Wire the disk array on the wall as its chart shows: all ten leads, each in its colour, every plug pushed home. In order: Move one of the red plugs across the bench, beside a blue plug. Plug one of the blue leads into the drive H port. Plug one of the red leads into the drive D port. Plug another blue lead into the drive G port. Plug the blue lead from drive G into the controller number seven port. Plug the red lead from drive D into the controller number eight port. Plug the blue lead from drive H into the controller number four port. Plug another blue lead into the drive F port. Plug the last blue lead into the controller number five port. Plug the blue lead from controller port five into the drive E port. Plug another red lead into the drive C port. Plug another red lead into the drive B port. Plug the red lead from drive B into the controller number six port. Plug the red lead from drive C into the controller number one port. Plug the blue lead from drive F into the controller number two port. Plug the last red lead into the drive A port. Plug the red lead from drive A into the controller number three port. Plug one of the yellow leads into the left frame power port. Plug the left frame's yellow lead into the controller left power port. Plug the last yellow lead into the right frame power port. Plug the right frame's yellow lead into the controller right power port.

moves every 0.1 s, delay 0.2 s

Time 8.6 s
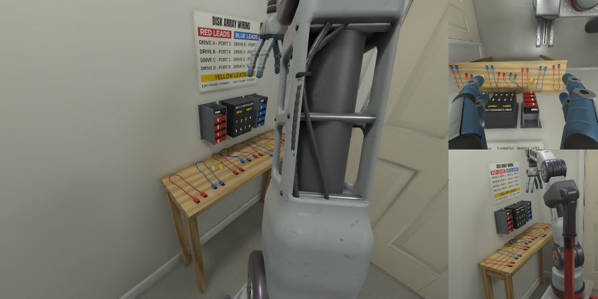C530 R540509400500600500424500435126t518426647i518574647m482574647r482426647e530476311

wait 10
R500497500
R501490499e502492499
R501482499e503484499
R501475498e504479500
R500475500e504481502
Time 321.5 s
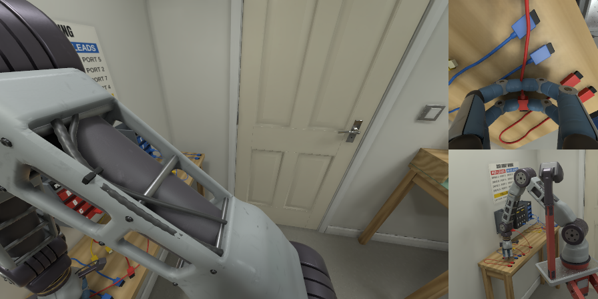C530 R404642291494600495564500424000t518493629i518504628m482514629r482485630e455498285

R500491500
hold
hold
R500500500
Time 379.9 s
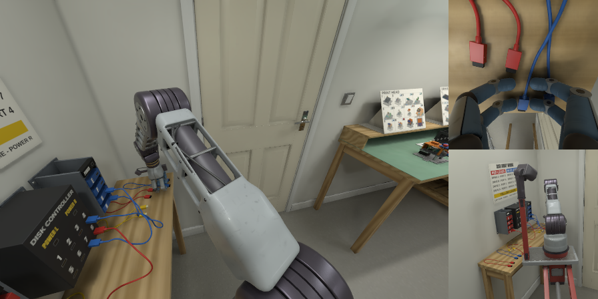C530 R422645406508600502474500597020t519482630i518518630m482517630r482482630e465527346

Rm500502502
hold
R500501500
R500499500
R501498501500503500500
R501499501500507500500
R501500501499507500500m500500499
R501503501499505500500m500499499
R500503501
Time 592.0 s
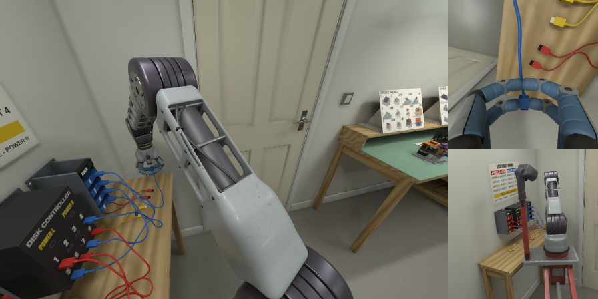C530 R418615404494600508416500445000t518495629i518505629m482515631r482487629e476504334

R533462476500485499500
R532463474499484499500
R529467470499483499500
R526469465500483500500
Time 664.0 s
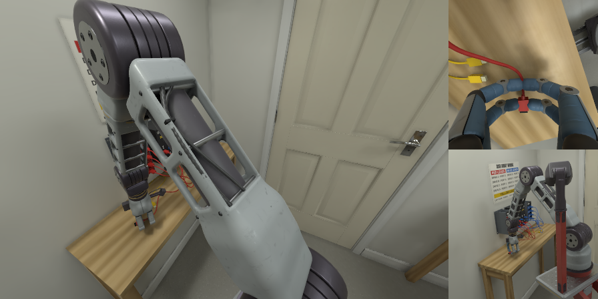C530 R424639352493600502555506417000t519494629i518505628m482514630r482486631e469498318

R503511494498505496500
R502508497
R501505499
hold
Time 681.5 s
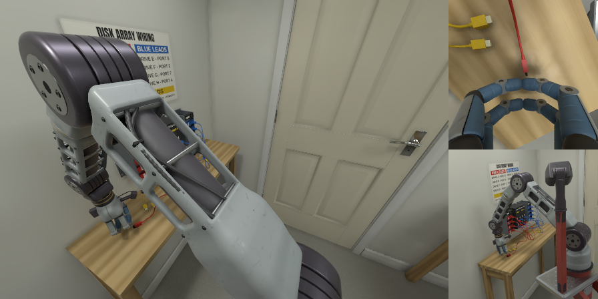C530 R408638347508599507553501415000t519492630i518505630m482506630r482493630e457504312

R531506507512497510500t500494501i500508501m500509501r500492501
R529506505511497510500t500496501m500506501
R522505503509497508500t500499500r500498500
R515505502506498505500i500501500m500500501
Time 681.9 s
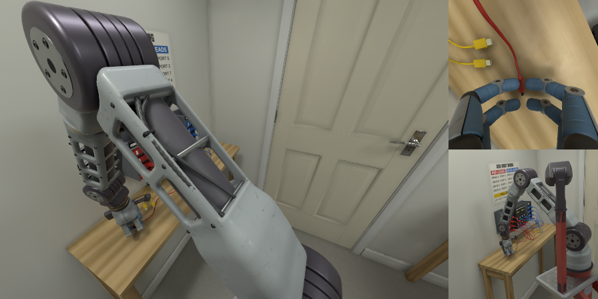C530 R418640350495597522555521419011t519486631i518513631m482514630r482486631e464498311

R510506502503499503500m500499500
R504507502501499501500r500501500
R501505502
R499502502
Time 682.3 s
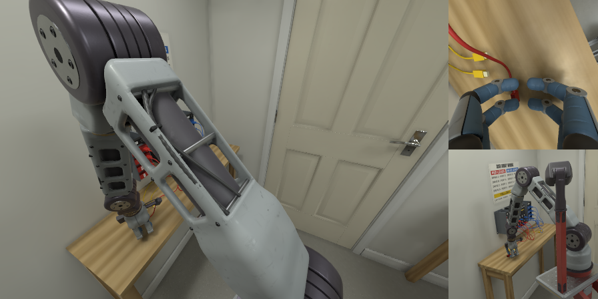C530 R423642351489596527555528421011t519486630i518514631m482514631r482486630e465497312

R498501502501500501500t500501500i500499500m500499500r500501501
R498500502
R498500502
R497500503r500499502
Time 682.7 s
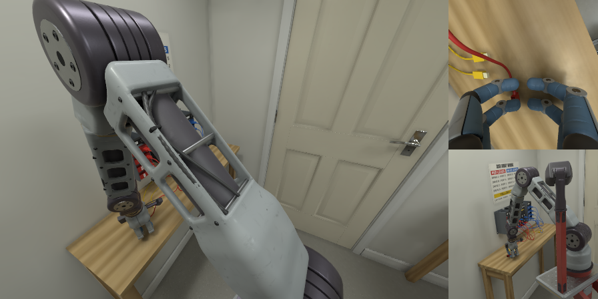C530 R422643352488595528555529422010t519487630i518513631m482513631r482488629e465498312

R497500503
Rr500498502
R498501502r500497502
R498501503r500497502
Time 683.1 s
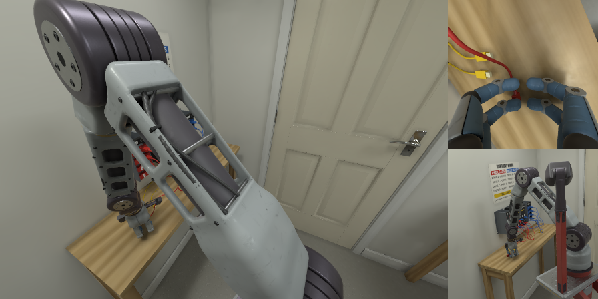C530 R421642353488595528555529422009t519487630i518513631m482513631r482488630e465498312

R497501503
R498500503
R498501502
R498501503r500497502
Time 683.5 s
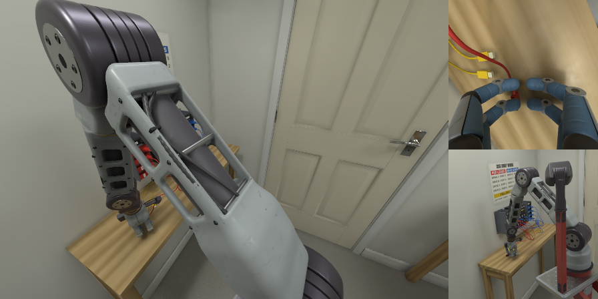C530 R420642354488595528555529422009t519487630i518513631m482513631r482488630e464498313

R498501503
R498502504
R498502504499500499500
R498502504498500498500
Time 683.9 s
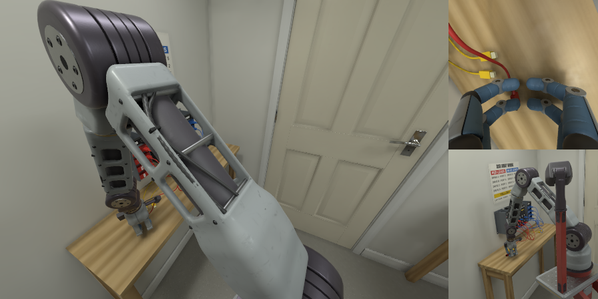C530 R420642355488595528555529422009t519487630i518513631m482513631r482487630e464499313

R498503504497501497500
R498504504496501496500
R498505505495500496500
R498506504494500495500r500494505
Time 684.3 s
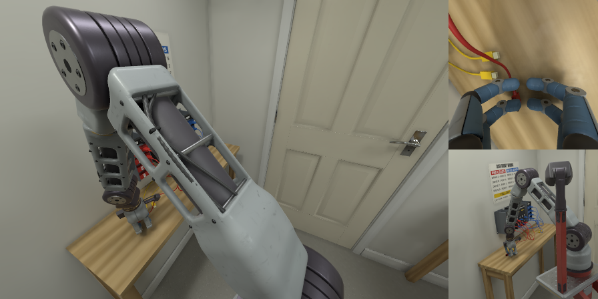C530 R419643356491597524556525421009t519487630i518513631m482513631r482490628e464500315

R499506503495500496500r500492507
R499506501496500497500r500490508
Rr500489509
Rr500488510
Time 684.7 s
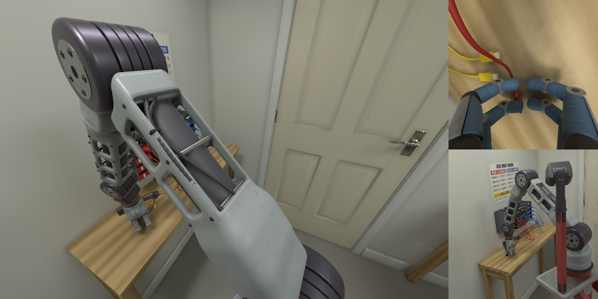C530 R418643357495598517557517420009t519487630i518513631m482513631r482492626e463502317

Rr500487511
Rr500486512
Rr500485512
Rr500484512
R500507501r500483513
Rr500482513
R500506501r500481513
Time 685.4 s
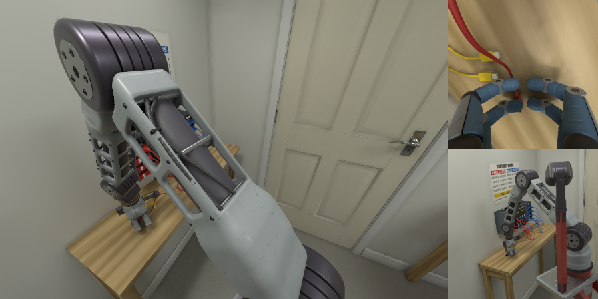C530 R418643357495598516557517420009t519487630i518513631m482513631r482491627e463501317

R500504501499501497500r500480513
R499500502498500495500r500479513
R497496505496499493500
R495493506495499491500r500481510
R495495506494499490500
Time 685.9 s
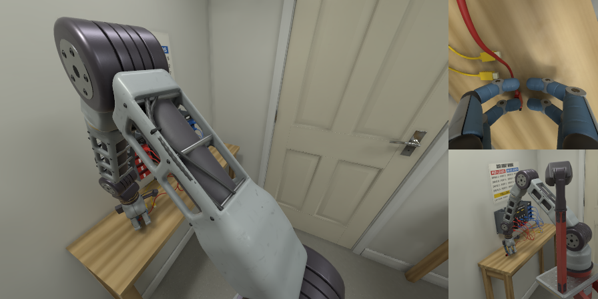C530 R418641357499599514558512420009t519487630i518513631m482513631r482481635e463501317

R495495504495499492500r500509494
R497497502r500515491
Rr500514492
hold
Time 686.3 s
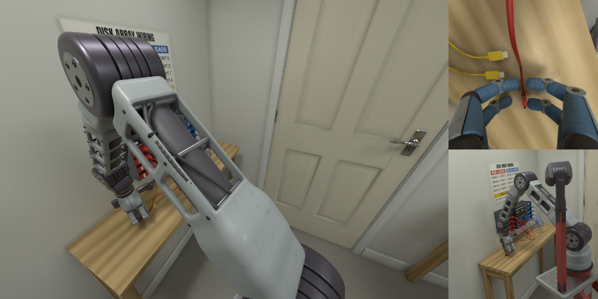C530 R417639359509599507560500420009t519487630i518513631m482513631r482480635e461505319

hold
hold
hold
hold
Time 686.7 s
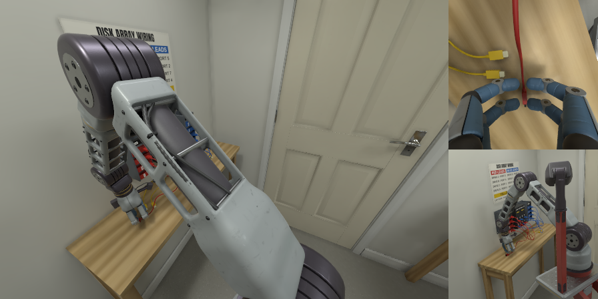C530 R417639359509599507560500420009t519487630i518513631m482513631r482486631e461505319

R500503500500498499500t500496500i500504500m500503500r500497499
R499506499500496499500t500495500m500504500
R499510498500496499500i500504500r500497500
R499512499500497500500
R500511500500498500500
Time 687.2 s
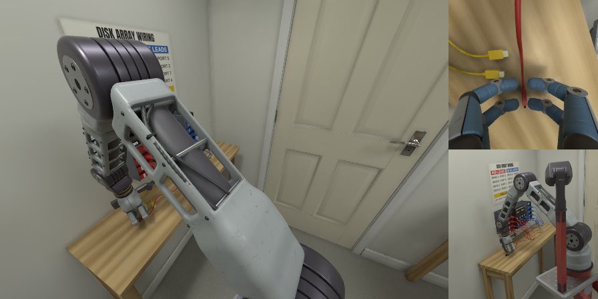C530 R416640358510599507563500422016t519483630i518516631m482516631r482484630e460506319

R500508500
hold
hold
hold
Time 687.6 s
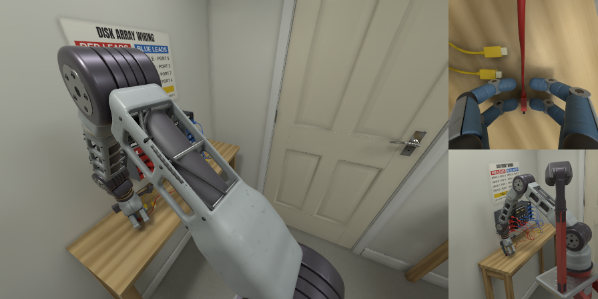C530 R416644358510599507564499423019t519483630i518517631m482517631r482483631e458508320

hold
Rt500503500i500498500m500498500r500502500
Rt500506500i500495500m500495500r500505500
Ri500495500m500495500
Rt500504500i500495500m500495500r500505500
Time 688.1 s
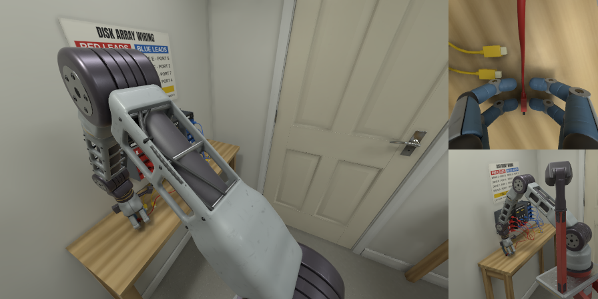C530 R416644358510599508564500423014t519485630i518516631m482515631r482485631e458508320

Rt500503500i500496500m500496500r500504500
Rt500499500i500497499m500497499r500503499
Rt500504496i500490493m500489493r500510493
Rt500510492i500482487m500481486r500519486
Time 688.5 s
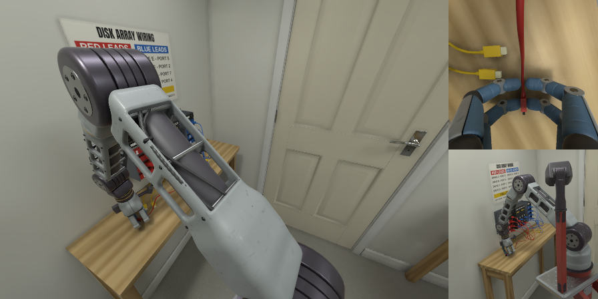C530 R416644358510599508564500423005t519489630i518510630m482511631r482489631e458508320

Rt500513491i500481485m500477483r500523483
Rt500513492i500482488m500477484r500523484
Rm500477485r500523485
R501499499t499511493i500483490m500478486r500522486
R502497497499500499500t499510494i500485491m500480488r500520488
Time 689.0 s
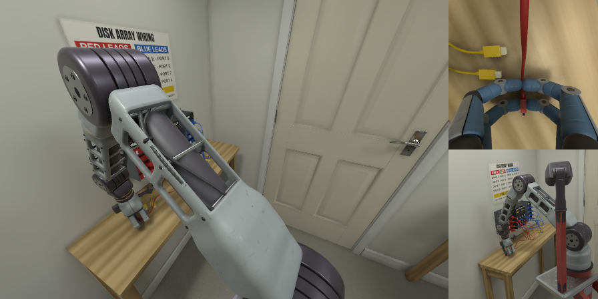C530 R416644358510599508564500423000t519492629i518506628m482510630r482490630e458508320

R504496494497501497500t500508495i500488493m500483490r500517490
R506496491495503495500t500506497i500491496m500487493r500514493
R508497488491505492500t500504498i500494497m500489495r500511495
R509499487489506490500t500503498i500496498m500491496r500509496
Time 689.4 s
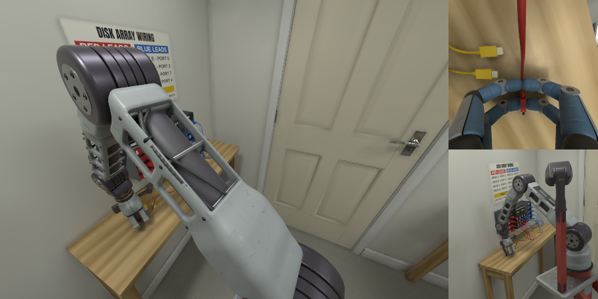C530 R418643356514599504563494422000t518491630i518506629m482510631r482490631e459507320

R508502488488505490500t500502499i500497499m500493497r500508497
R507503490489504491500i500498499m500494497r500507497
R504503495492503494500t500501499i500499499m500495497r500506497
R502503498495501497500i500499500m500495498r500506498
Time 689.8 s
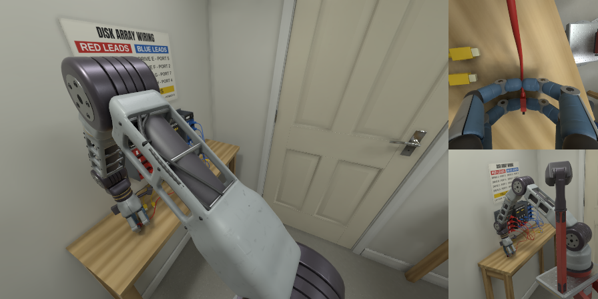C530 R422643350526596487555474421000t518491630i518506629m482510632r482490632e456512322

Rt500501500m500496498r500505498
Ri500500501
hold
Rr500504498
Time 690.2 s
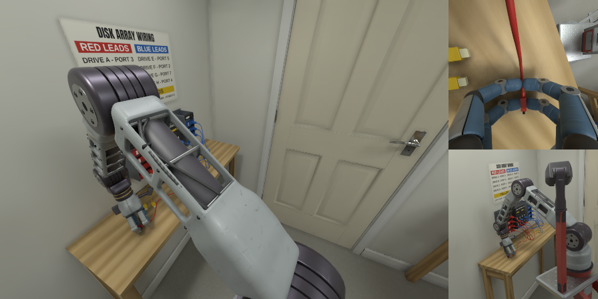C530 R422644350528594483554469421000t518491630i518506630m482511632r482490632e455514324

hold
hold
Rt500499500i500501500m500497498r500503498
Rt500494500i500507500m500503499r500497499
Rt500489500i500512500m500508499r500491499
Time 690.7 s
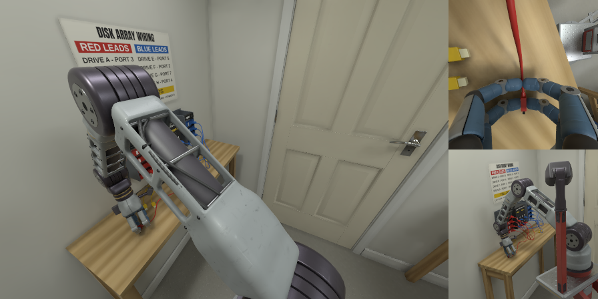C530 R422644350528594483554469421000t518491630i518507630m482511632r482490632e455514324

Rt500489500i500513500m500510499r500490499
Rr500489500
Rr500491501
Rr500492502
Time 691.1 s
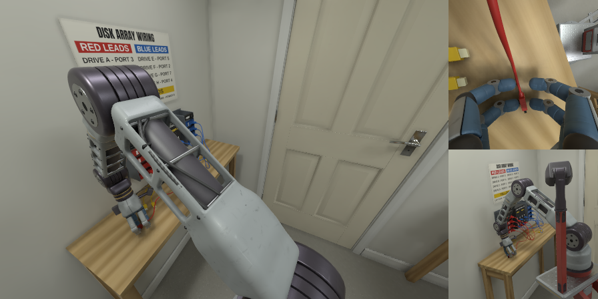C530 R422644350528594483554469421024t518480630i518519630m482520631r482483629e455514324

Rr500493502
R500500500501501500500
R500497500502501501500r500495502
R500493500505500503500
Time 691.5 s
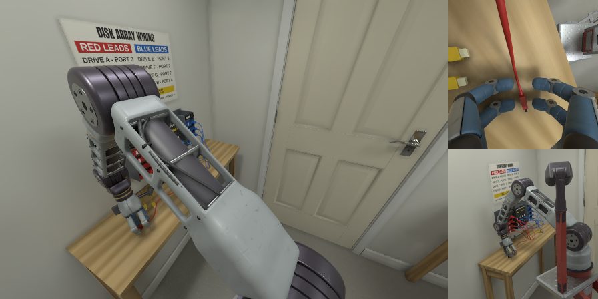C530 R422643350528595483553470421027t518479630i518521630m482521631r482478630e456513323

R499489500508499506500r500500501
R498489501511497509500r500503500
R497492502512496511500r500504499
R497495501511496510500
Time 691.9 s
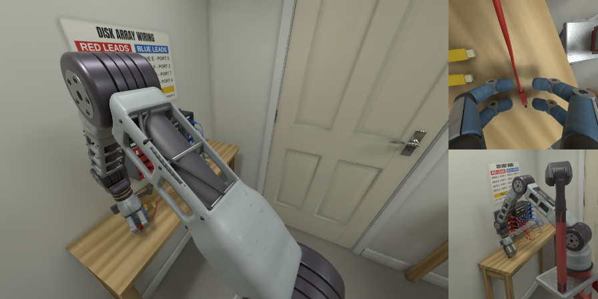C530 R422640350520598493556483419027t518479630i518521630m482521631r482475631e459507319

R497497500508497508500
R498498500505498505500r500501500
hold
hold
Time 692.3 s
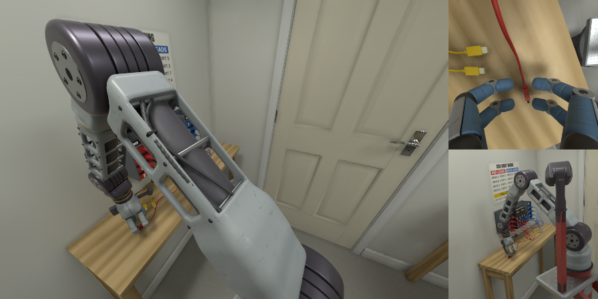C530 R420639351509599506561499421027t518479630i518521630m482521631r482478631e462501315

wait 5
Rt500503500i500497500m500496500r500504500
Rt500505500i500495500m500495500r500505500
Rm500495500r500505500
Rt500503500i500495500m500495500r500505500
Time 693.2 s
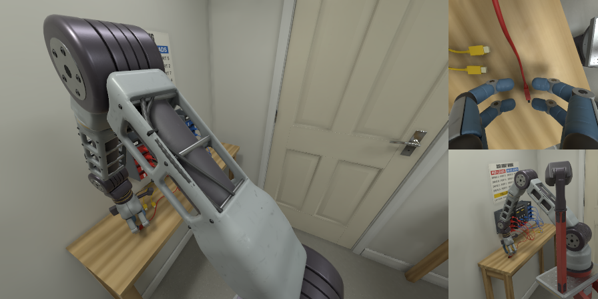C530 R420639351509599507561500421022t518481630i518519630m482519631r482481631e463501315

Rt500502500i500496500m500496500r500504500
Rt500503500
Rt500500499i500498499m500497499r500503499
Rt500506496i500489494m500489494r500511494
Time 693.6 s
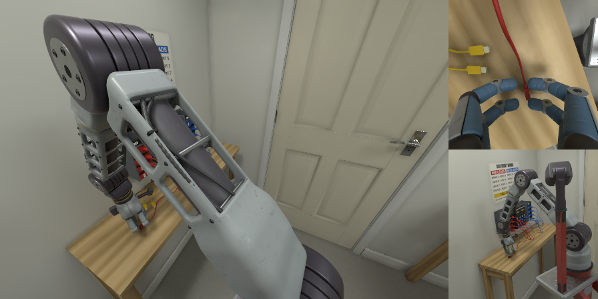C530 R420639351509599507561500421013t518485631i518514630m482514631r482486631e463501315

Rt500501500i500499500m500499500r500501500
Rt500505498i500493497m500494497r500506497
R501500500501499501500t500499502i500505503m500505503r500495503
R503501499503498501500
